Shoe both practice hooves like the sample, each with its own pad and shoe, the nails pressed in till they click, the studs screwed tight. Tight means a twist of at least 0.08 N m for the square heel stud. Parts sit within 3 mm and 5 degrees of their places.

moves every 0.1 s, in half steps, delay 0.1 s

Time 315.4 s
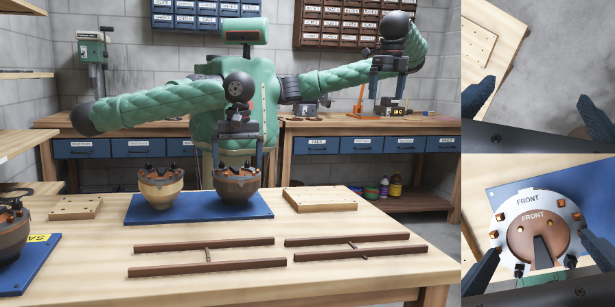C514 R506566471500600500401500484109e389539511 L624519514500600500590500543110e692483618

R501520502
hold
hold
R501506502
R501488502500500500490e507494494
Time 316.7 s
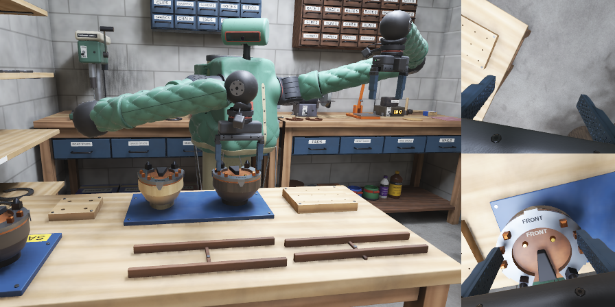C514 R507566464500600500401500484099e391538509 L624519513500600500590500543110e692483619

R501516504
R501522504
R501522504
hold
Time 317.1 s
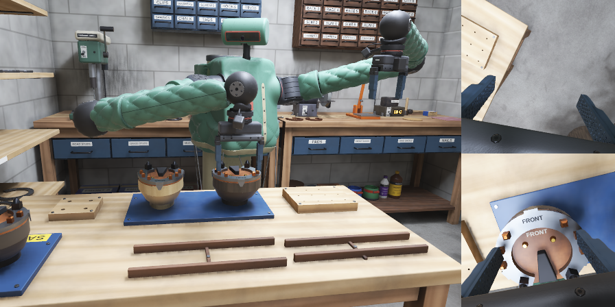C514 R507566464500600499401500484099e392538509 L624519514500600500590500543110e692483618

hold
hold
R501502504
R501486502502500499468
R502480493
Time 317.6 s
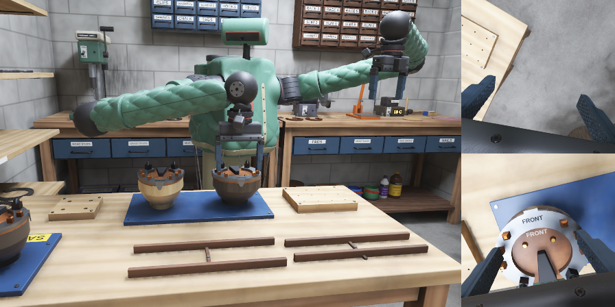C514 R507566464500600500401500484099e392538509 L624519513500600500590500543110e692483618

R504482486
R506492484
R503500482
R503506489
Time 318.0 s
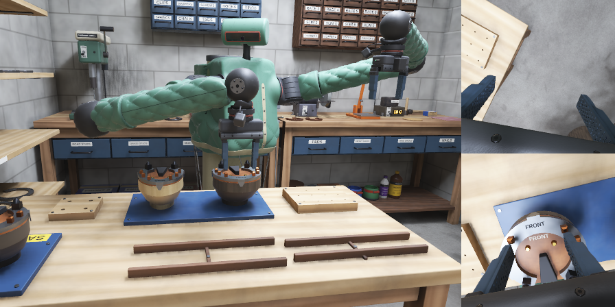C514 R508564460500600500401500484067e394538507 L624519514500600500590500543110e692483619

R501510498
R501512502
R501512504
R501516504
